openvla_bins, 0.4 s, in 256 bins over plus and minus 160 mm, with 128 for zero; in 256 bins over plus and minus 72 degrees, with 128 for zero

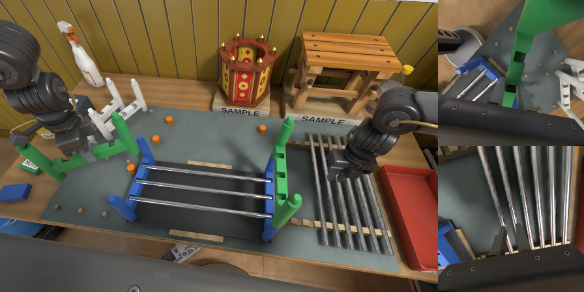R 367 99 667, 1 58 81, 99 10 -8, 20. L -345 20 567, -3 58 82, -44 -74 51, 24. Base. Head 9 54. Camera 716, 0 -58 -81

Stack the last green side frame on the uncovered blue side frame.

128 128 128 128 128 128 46 147 123 119 126 166 179 0 128 128 128 128 128
